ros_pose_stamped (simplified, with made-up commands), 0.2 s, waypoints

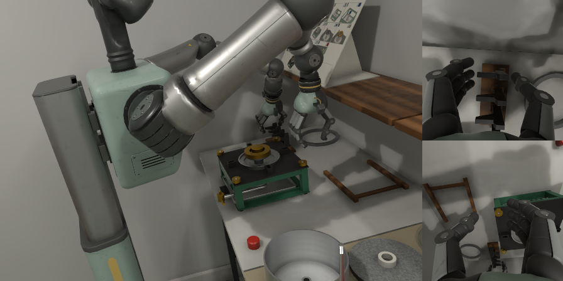R 522 -113 1022, -1 0 -100, -96 27 1, 51, tips 0 -35 145, 23 33 146, 0 34 147, -23 33 147. L 665 374 882, 9 40 -91, 97 -22 0, 66, tips 0 43 145, 23 -41 147, 0 -41 146, -23 -41 147. Base. Camera -45 -879 1448, 29 88 -38, 91 -38 -17
right_pose: {position: {x: 0.5224, y: -0.1132, z: 1.0219}, orientation: {x: 0.606, y: -0.795, z: -0.002, w: 0.001}}
right_gripper: {position: 0.0510}
right_thumb: {thumb_x: 0.0000, thumb_y: -0.0348, thumb_z: 0.1450}
right_index: {index_x: 0.0230, index_y: 0.0331, index_z: 0.1464}
right_middle: {middle_x: 0.0000, middle_y: 0.0339, middle_z: 0.1466}
right_ring: {ring_x: -0.0230, ring_y: 0.0335, ring_z: 0.1468}
left_pose: {position: {x: 0.6649, y: 0.3741, z: 0.8816}, orientation: {x: -0.766, y: -0.609, z: -0.162, w: 0.129}}
left_gripper: {position: 0.0662}
left_thumb: {thumb_x: 0.0000, thumb_y: 0.0431, thumb_z: 0.1451}
left_index: {index_x: 0.0230, index_y: -0.0407, index_z: 0.1468}
left_middle: {middle_x: 0.0000, middle_y: -0.0407, middle_z: 0.1464}
left_ring: {ring_x: -0.0230, ring_y: -0.0413, ring_z: 0.1467}
base: {forward: 0.0000, left: 0.0000, turn_left: 0.000}

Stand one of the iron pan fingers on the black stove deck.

right_pose: {position: {x: 0.5224, y: -0.1133, z: 1.0217}, orientation: {x: 0.606, y: -0.795, z: -0.002, w: 0.001}}
right_gripper: {position: 0.0516}
right_thumb: {thumb_x: 0.0000, thumb_y: -0.0351, thumb_z: 0.1451}
right_index: {index_x: 0.0230, index_y: 0.0330, index_z: 0.1471}
right_middle: {middle_x: 0.0000, middle_y: 0.0336, middle_z: 0.1465}
right_ring: {ring_x: -0.0230, ring_y: 0.0336, ring_z: 0.1461}
left_pose: {position: {x: 0.6643, y: 0.3739, z: 0.8799}, orientation: {x: -0.766, y: -0.609, z: -0.162, w: 0.129}}
left_gripper: {position: 0.0657}
left_thumb: {thumb_x: 0.0000, thumb_y: 0.0423, thumb_z: 0.1451}
left_index: {index_x: 0.0230, index_y: -0.0411, index_z: 0.1468}
left_middle: {middle_x: 0.0000, middle_y: -0.0410, middle_z: 0.1465}
left_ring: {ring_x: -0.0230, ring_y: -0.0417, ring_z: 0.1467}
base: {forward: -0.0002, left: 0.0002, turn_left: 0.000}
